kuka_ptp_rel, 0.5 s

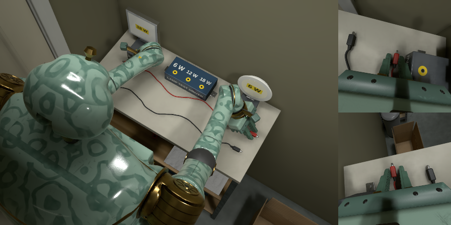R joints 34 -4 -8 50 -1 -108 -44, 498 -294 878, 0 -59 -81, -100 0 0, 24. L joints 35 -6 -13 46 2 -109 -39, 499 267 877, 0 61 -80, 100 -1 0, 20. Torso joints 483. Base. Camera -103 -314 2166, 36 23 -91, 54 -84 0

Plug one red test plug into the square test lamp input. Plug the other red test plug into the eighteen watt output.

R: PTP_REL {A1 -0.05, A2 -0.03, A3 0.06, A4 0.22, A5 0.02, A6 -0.18, A7 -0.04}
R: GRIP(0.0)
L: PTP_REL {A1 0.09, A2 0.02, A3 0.03, A4 -0.09, A5 0.03, A6 -0.02, A7 -0.07}
L: GRIP(0.3)
